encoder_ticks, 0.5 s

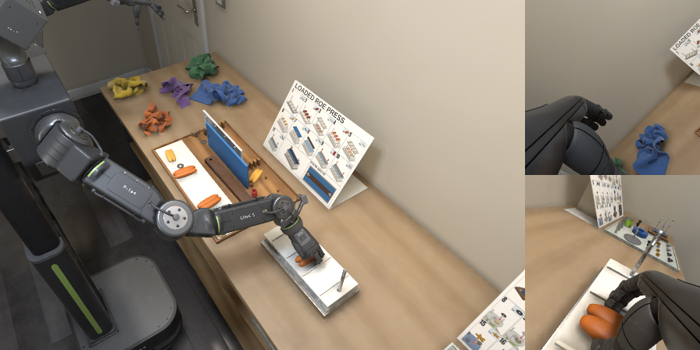R joints 38 49 -33 54 19 -64 98, 569 -592 81, 29 1 -96, 2 -100 0, 38, tips 12 12 104, 20 62 105, 6 63 106, -8 35 48, -18 35 44. L joints 136 79 -113 113 83 -64 31, 512 345 452, 20 -2 -98, -98 9 -20, 81, tips 13 10 103, 18 -89 104, 3 -90 105, -11 -90 102, -24 -88 86. Torso joints 861. Base. Camera 72 -1055 1082, 39 58 -71, 83 -55 0
2480,2601,1670,2665,2265,1325,3164,38,12,12,104,20,62,105,6,63,106,-8,35,48,-18,35,44,3595,2944,760,3333,2991,1316,2404,81,13,10,103,18,-89,104,3,-90,105,-11,-90,102,-24,-88,86,861,0,0,2048

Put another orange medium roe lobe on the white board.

2475,2634,1684,2738,2280,1275,3159,49,12,8,104,20,69,105,6,70,106,-8,35,51,-17,33,47,3595,2945,760,3333,2991,1316,2404,81,13,10,103,18,-89,104,3,-90,105,-11,-90,102,-24,-88,86,861,0,0,2048
